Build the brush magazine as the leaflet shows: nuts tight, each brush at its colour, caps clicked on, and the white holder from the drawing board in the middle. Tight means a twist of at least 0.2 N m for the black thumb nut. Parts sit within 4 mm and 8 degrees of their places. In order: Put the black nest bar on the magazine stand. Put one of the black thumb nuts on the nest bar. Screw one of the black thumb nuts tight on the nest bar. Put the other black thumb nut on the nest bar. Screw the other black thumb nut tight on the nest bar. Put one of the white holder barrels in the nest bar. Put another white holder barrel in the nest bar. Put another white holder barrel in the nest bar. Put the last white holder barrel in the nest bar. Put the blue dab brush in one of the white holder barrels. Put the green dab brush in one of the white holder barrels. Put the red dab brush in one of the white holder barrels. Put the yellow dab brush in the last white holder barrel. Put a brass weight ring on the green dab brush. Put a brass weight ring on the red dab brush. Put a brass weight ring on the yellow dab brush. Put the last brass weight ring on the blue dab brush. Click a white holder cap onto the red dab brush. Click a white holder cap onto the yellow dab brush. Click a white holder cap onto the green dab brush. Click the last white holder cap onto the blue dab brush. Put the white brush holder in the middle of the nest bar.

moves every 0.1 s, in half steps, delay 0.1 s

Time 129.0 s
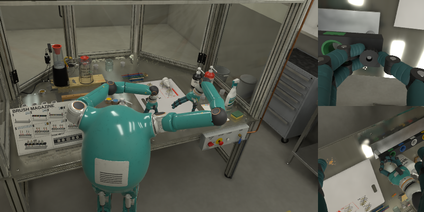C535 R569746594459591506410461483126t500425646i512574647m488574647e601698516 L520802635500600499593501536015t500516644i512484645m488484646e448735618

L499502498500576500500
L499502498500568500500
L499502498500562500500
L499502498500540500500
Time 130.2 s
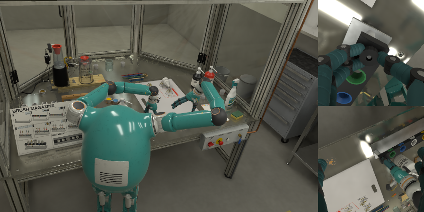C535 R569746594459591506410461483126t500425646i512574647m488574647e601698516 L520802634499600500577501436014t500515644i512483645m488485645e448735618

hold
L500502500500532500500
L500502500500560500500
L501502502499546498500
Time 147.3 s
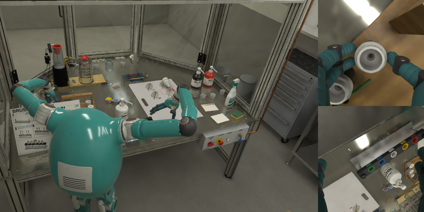C535 R535746572460591510408461492126t500425646i512574647m488574647e559698491 L330817674511597521590499456039t500529646i512473647m488472646e314738591

Lt500491498i500506499m500505499
L500492500t500481494i500512496m500511497
L500482500t500477492i500515495m500515495
L500464500t500482494i500513496m500514496
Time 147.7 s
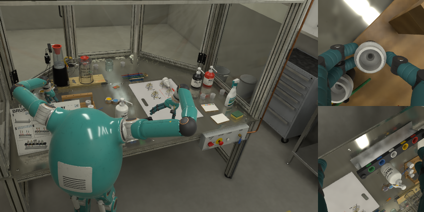C535 R535746572460591510408461492126t500425646i512574647m488574647e559698491 L330816674511597521590500456035t500526645i512475646m488474646e314737591

L502448499t500483495i500514496
L510438497t500485496i500513497m500513497
L520442491t500486496i500512497m500512497
L549460482500502500500t500487496i500511497m500511497
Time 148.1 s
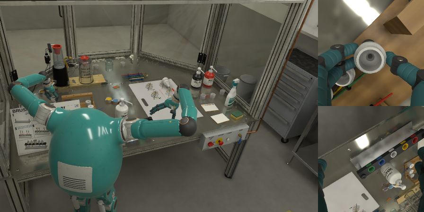C535 R535746572460591510408461492126t500425646i512574647m488574647e559698491 L333804674511597521590500456035t500527645i512475646m488474646e312732589

L580480474500504500500i500510498m500510498
L597488469498506501500t500488497i500509498m500509498e506482505
L600490466498506501500
L602490465500506500500t500489497
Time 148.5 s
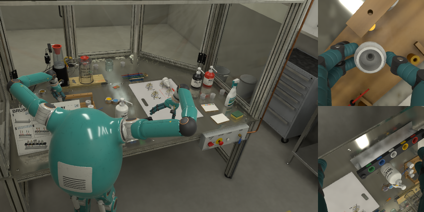C535 R535746572460591510408461492126t500425646i512574647m488574647e559698491 L352800667511597521588500453035t500527645i512475646m488474646e313728590

L602494465498506501500i500509498m500509498
L602492465498506501500t500490497i500508498m500508498
L602492465500506500500
L602492465499506498500
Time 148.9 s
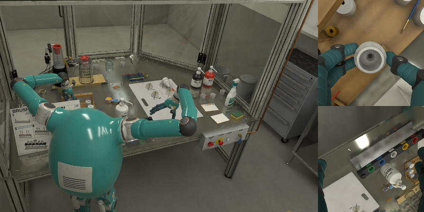C535 R535746572460591510408461492126t500425646i512574647m488574647e559698491 L375798660511597520586501449035t500527645i512475646m488474646e317728594

L601490468497506499500e537498537
L601490468498506501500
L600492466
L600490466500504500500
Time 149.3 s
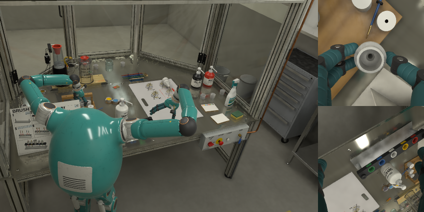C535 R535746572460591510408461492126t500425646i512574647m488574647e559698491 L397796652512597519584500446035t500527645i512475646m488474646e326728603

L602492465500506500500
L603492467500506500500
L603492467500506500500
L600490466500506500500e578496534
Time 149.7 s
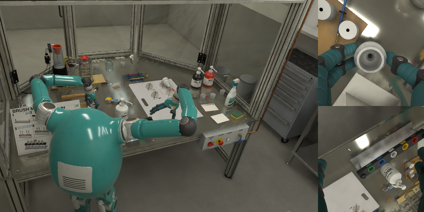C535 R535746572460591510408461492126t500425646i512574647m488574647e559698491 L419794645513597519582500442035t500527645i512475646m488474646e341730612

L600490466500506500500
L600492466500506500500
L600494466498506501500
L603490467499506498500
